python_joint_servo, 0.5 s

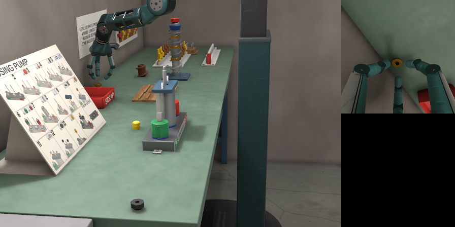R joints 14 21 58 -35 -47 -116, 540 -160 59, 14 0 -99, -51 86 -7, 42, tips 0 -30 153, 26 15 153, -25 15 153. Torso joints 837. Base. Camera -133 1717 477, 18 -94 -29, -98 -18 -3
arm.servo_j([0.250, 0.365, 1.019, -0.616, -0.826, -2.019])
arm.gripper.move(0.042)
arm.move_thumb(0.000, -0.030, 0.153)
arm.move_index(0.026, 0.015, 0.153)
arm.move_middle(-0.025, 0.015, 0.153)
torso.move(0.837)
base.move(0.000, 0.000, 0.000)

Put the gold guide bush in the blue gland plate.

arm.servo_j([0.242, 0.470, 0.690, -0.778, -0.658, -1.797])
arm.gripper.move(0.043)
arm.move_middle(-0.026, 0.015, 0.153)
